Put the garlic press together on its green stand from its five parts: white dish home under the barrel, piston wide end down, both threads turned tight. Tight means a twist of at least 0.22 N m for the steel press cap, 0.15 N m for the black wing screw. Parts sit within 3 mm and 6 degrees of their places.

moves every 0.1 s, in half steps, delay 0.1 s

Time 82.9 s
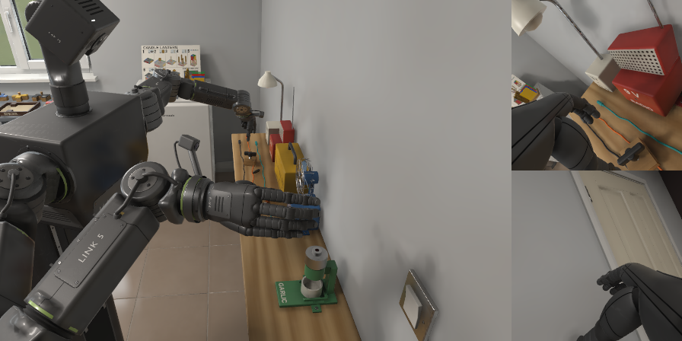C530 R517574356591525533540462416081t513490603i518589604m503590605r489590602l476588586e427605307 L498665608500600500479500402067t513501605i520421605m505421605r492466555l482467550e426597557

hold
L497496495
hold
hold
hold
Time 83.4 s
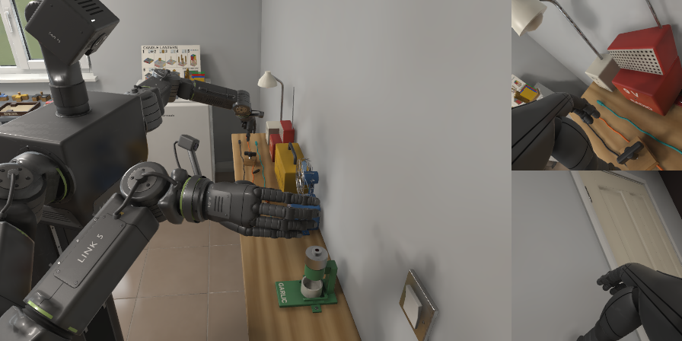C530 R517574356591525533540462416081t513490603i518589604m503590605r489590602l476588586e427605307 L498664607500600500479500402067t513501605i520421605m505421605r492466555l482467550e426597557

L498520499t500497500i500504500m500504500
L500540498t500491500i500510500m500510500
L499560496500500502500t500488500i500512500m500512500
L499568496t500489500i500512500m500512500
L498564499t500489500i500505500m500510500
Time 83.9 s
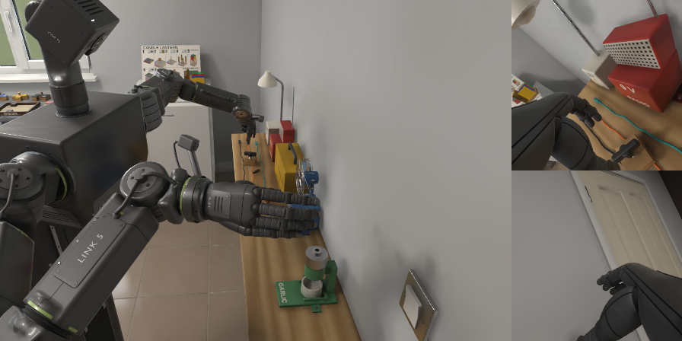C530 R517574356591525533540462416081t513490603i518589604m503590605r489590602l476588586e427605307 L498670607500600500479500402051t513493605i520430605m505429605r492466555l482467550e428597557

L498554499t500497500i500505500m500505500
L498544499t500497500i500504500m500504500
L496538499t500497500
L498530499t500496500i499501500m500502500
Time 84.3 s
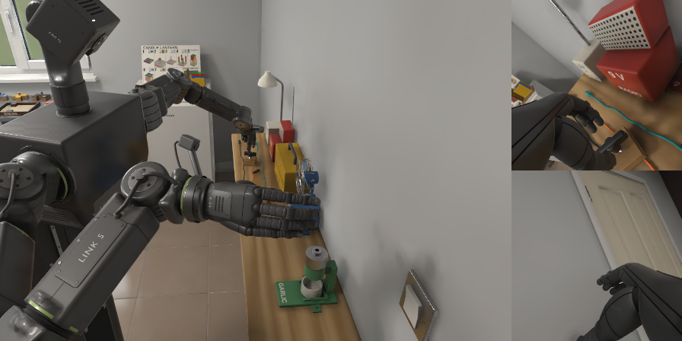C530 R517574356591525533540462416081t513490603i518589604m503590605r489590602l476588586e427605307 L498681607499600500479500402035t513486605i520437605m505438605r492466555l482467550e434597556

L498524499t500499500i500501500e530490496
L498516499t500499500
Lm500499500
hold
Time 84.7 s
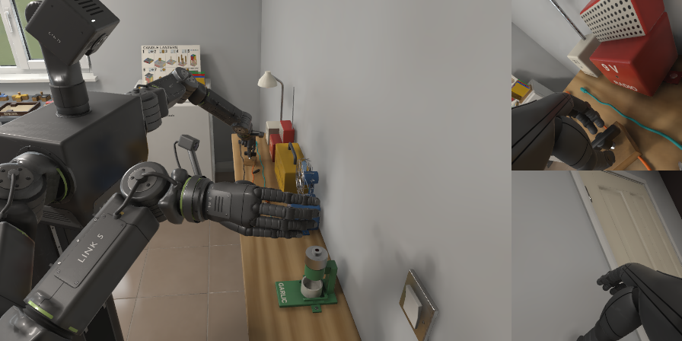C530 R517574356591525533540462416081t513490603i518589604m503590605r489590602l476588586e427605307 L498686607499600500479500402031t513483605i520439605m505440605r492466555l482467550e439596556

hold
hold
Lt500494500i500505500m500505500
hold
Lt500494500i500505500m500505500
